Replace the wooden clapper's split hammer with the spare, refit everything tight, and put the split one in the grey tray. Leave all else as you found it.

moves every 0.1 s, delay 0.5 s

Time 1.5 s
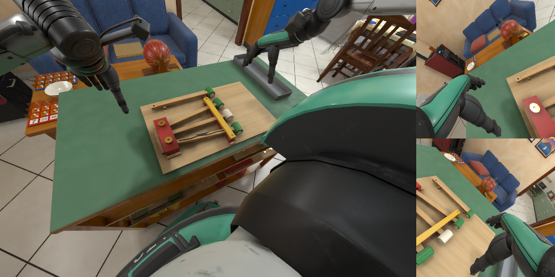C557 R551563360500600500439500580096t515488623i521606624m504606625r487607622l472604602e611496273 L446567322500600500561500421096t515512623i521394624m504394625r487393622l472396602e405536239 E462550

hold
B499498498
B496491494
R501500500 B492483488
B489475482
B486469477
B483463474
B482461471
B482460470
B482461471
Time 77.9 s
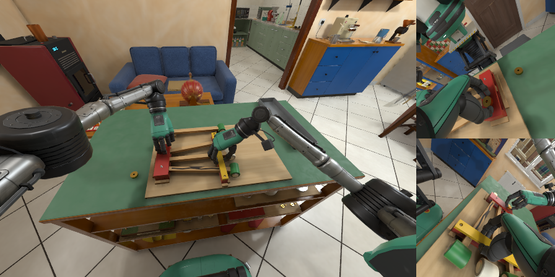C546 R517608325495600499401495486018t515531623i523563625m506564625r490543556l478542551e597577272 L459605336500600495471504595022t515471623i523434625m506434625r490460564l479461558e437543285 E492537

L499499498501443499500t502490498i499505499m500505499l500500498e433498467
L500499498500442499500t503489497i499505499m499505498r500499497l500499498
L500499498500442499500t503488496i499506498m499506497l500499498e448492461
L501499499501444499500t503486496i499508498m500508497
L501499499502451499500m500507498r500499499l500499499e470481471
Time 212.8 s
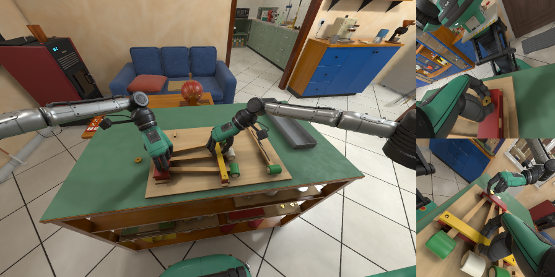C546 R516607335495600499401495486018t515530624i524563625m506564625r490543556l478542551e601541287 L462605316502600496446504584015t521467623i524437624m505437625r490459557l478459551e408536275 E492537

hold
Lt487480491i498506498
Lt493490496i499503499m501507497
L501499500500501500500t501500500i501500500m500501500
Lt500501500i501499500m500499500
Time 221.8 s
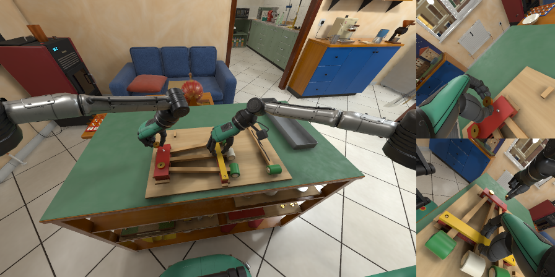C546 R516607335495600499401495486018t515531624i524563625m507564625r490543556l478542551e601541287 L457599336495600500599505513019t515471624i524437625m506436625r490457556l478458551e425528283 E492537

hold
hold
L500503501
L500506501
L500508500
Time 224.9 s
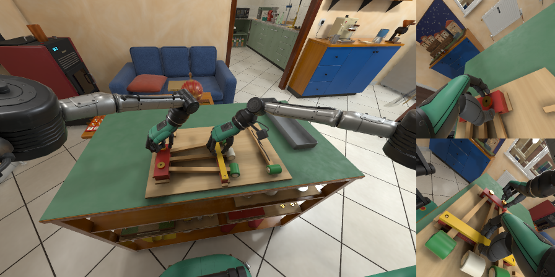C546 R516607335495600499401495486018t515530624i524563625m506563625r490543556l478542551e601541287 L460604337495600498594505534036t515479625i524428625m507428625r490460566l479460559e434531286 E492537

Lt500489500i500511500m500511500
L500499500t500495499i499502499m500502499
L500500500500501500500t500499500i499501500m500501500
L500500500500503500500t500499500i500501500m500501500
L500500499500507500500t500494499i500505500m500505500r500500499
L500499499500517500500t501488497i499507499m499507498r500500497l500500497
L501500500500529500500t501485496i499507498m499508497e486487496
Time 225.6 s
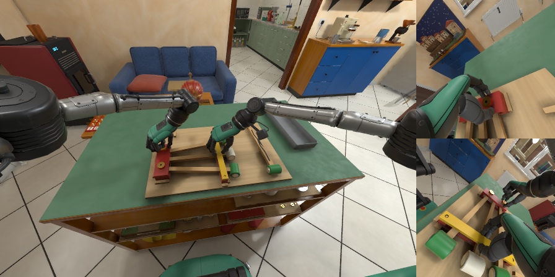C546 R516607335495600499401495486018t515530624i524563625m506563625r490543556l478542551e601541287 L460604337495600498594505534022t515472625i524435626m507435626r490460566l479460559e434531285 E492537

L501500499500542500500t500485495r500500497
L501499499500552500500t500485496i499507498m500508497r500500497l501500498e470477488
L501499499500556500500l501499498
L500499499500557500500t499485496r500500497l500499498e462481480
L500499498500557500500l500500498
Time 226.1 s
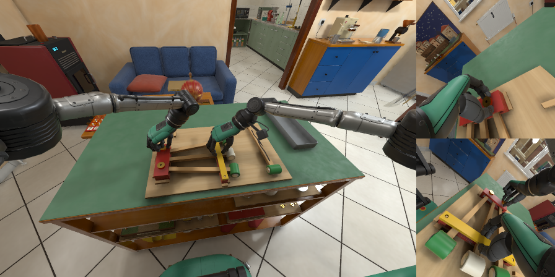C546 R516607335495600499401495486018t515530624i524563625m506563625r490543556l478542551e601541287 L460604337495600499598505517019t516471624i523437625m506436625r490460564l479460557e430528284 E492537

L500499498500557500500r500499497l500500498e457487471
L500500499500557500500e453502467
L499500499500556499500e455515466
L498499499500550499500r499499498l500499499
L498500500500545499500
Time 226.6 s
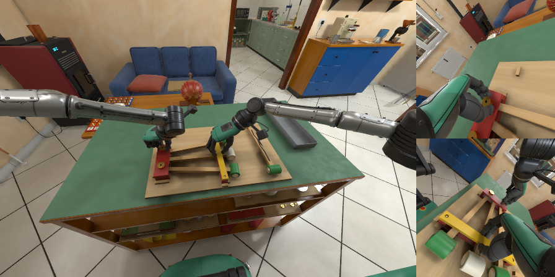C545 R516608335495600499401495486018t515530624i524563625m506563625r490543556l478542551e601541287 L460605336497600503563504422018t516470624i523438625m506436625r490460559l479460554e412519276 E492537

L498500500500541499500
L498499501501534499500
L498499502501527499500
L498499502500523499500e495512498
L498500503500523499500e489529495
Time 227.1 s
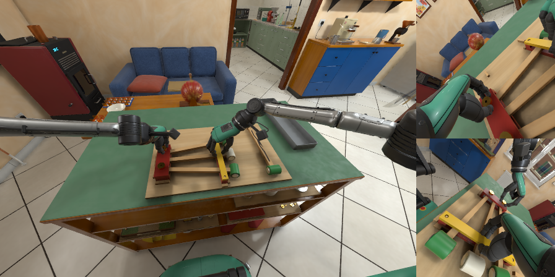C545 R516608335495600499401495486018t515530624i524563625m506563625r490543556l478542551e602541287 L460605336500600503481503402018t516470624i523438625m506436625r490458557l479459552e394520262 E492537

L498500502500526500500e489540495
L498499502500531500500e495545499
L498500502500536499500e503547505
L497500502499541499500
L497500503499548500500t498485495r500499499l500500499
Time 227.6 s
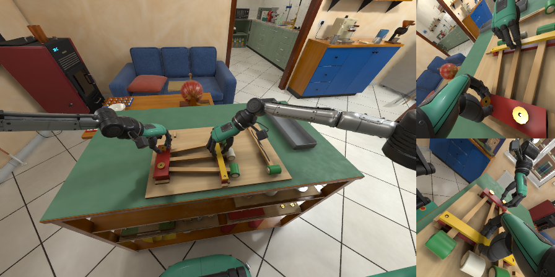C546 R516607335495600499401495486018t515530624i524563625m506563625r490543556l478542551e601540287 L460604335503600502429503430018t515470624i523438625m506436625r490458556l478459552e391522259 E492537

Rt501509498i500495499 L498501503499554500500
L499501503499557499500
L499500503499558500500e560503540
L500500503499558500500
L501500503499553501500t498487496m500510496r500499500e568495529
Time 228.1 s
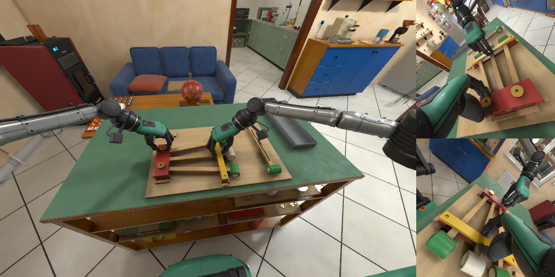C546 R516607335495600499401495486018t515530624i524563625m506563625r490543556l478542551e601541287 L460605335503600500402503482018t516469624i523437625m506435625r490458556l478459552e396541265 E492537

L501499502499542501500
L501499501499529501500
L501499501499514501500
hold
hold
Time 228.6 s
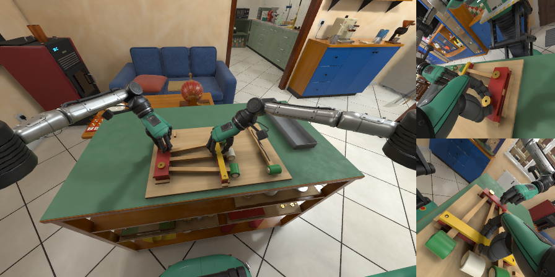C545 R516607335495600499401495486018t515530624i524563625m506563625r490543556l478542551e601541287 L459605336503600497434505575018t515469624i524437625m506435626r490457555l478459551e425543283 E492537

L501499500500500500500t500489497m500509497
L501499500500499500500t500495499i500503499m500504499
L501498500500490500500t500501500i500499500m500499500
L501497500500478499500
L500496500500462499500t500501500i500498500m500498500e454498486
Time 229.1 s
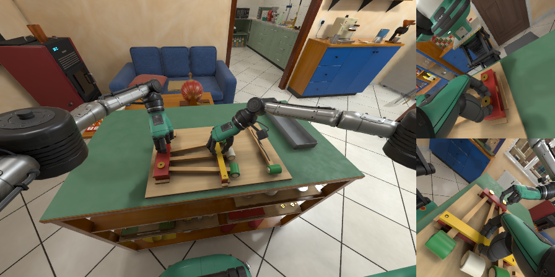C546 R516607335495600499401495486018t515530624i524563625m506563625r490543556l478542551e601541287 L459604337501600495464505593018t514469624i523437625m507435625r490457555l478459551e435543285 E492537

L499496500500449499500t500502500i500498500m500498500e439497477
L499497499500442499500t500504500i500495500m500496500e433497467
L500499498500440499500t500507500i499493499m500494499r500501502l500501501
L500499498500440499500m500496500r500502506l501502505
L501499499501442499500i500497500r500502504l501501504e455489460
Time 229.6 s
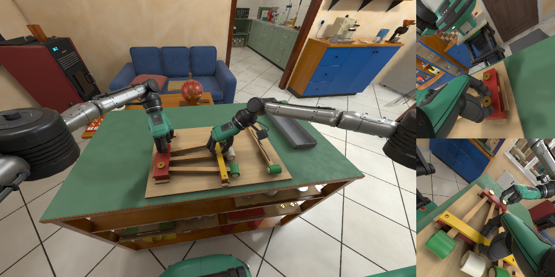C546 R516607335495600499401495486018t515530624i524563625m506563625r490543556l478542551e601540287 L459604336502600496446504584022t515471624i524436625m507433626r490457555l478459551e424542282 E492537

L501499499501449498500r500502506l501501506
L502499499501457498500r500501505e479479477
L501500499500462499500l500501504
L501499500500465500500r500500502l500500502
L501500499500468500500
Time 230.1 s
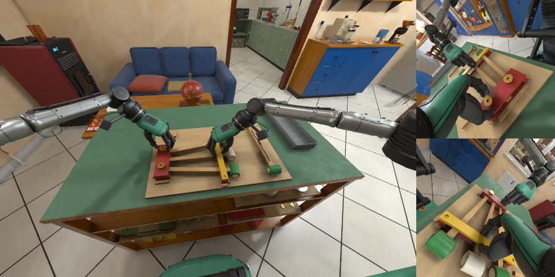C545 R516608335495600499401495486018t515530624i524563625m506563625r490543556l478542551e601541287 L459604336503600499400503496036t514478624i523427625m507427626r490459559l478460554e395540264 E492537

L502500499500469499500r500500501e499492498
L501500500500468499500
L500500501500463500500
L501499501500459501500
L502499501501454501500
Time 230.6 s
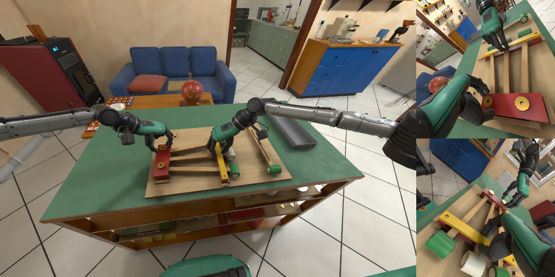C546 R516607335495600499401495486018t515530624i524563625m506563625r490543556l478542551e601541287 L460603336502600502429503430036t514478624i524427625m507427626r490460565l478461559e389529257 E492537

L501499502501448501500e526506529
L501500502500443500500
L501500502500440501500e542507537
L500501501499440501500
L500500501499441501500e547512530
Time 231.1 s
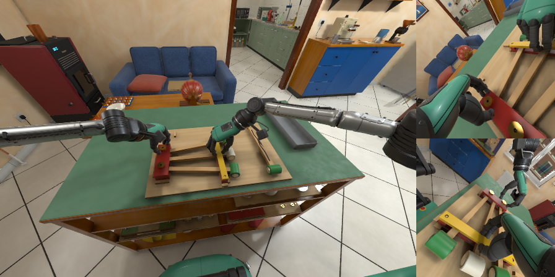C546 R516607335495600499401495486018t515530624i524563625m506563625r490543556l478542551e601541287 L460603335500600503496503400036t514478624i524427625m507427626r490460566l479461560e392531261 E492537

L500502500499441501500e548508526
L501503500498441501500e551493523
L501503500498446500500e547487518
L500501501499457500500
L500502500499472500500
